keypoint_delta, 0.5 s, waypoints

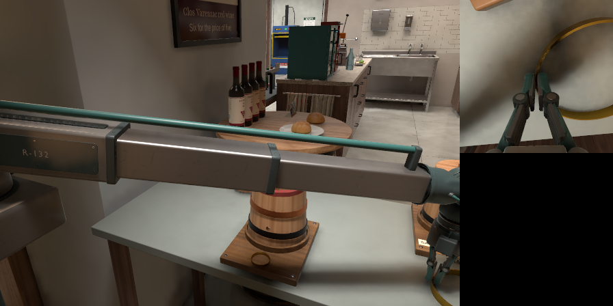R 457 533 576, -6 100 5, 75 7 -65, 3. Base. Camera 557, -1 36 93, 100 2 0

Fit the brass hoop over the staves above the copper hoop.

R375371585513500512498501510 B500500500
